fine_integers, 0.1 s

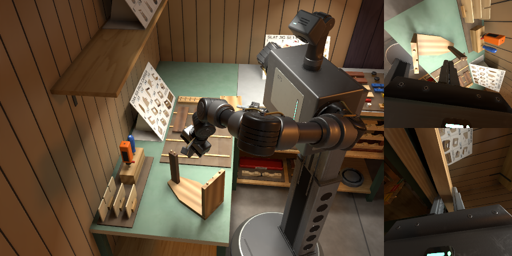R 61 -584 28, 78 -62 0, 0 -1 100, 20. L 527 21 352, 18 -32 -93, 44 -82 37, 0. Base. Camera 745 919 1264, -19 -74 -65, -96 27 -3
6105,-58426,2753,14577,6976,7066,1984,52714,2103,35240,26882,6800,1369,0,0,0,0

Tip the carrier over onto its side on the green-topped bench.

6117,-58430,2804,14570,6973,7072,0,52722,2098,35237,26883,6800,1367,500,-4,-2,-4
